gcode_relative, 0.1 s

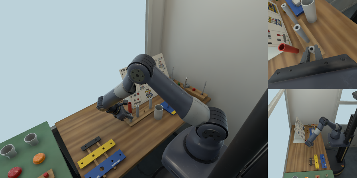R 472 111 61, -21 -64 -74, -95 31 0, 18. Base. Camera -45 483 778, 62 -49 -62, -64 -77 -3

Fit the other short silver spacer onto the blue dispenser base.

G91 G1 X-0.2 Y-0.1 Z14.1 A0.0 B0.0 C0.5 S13.6
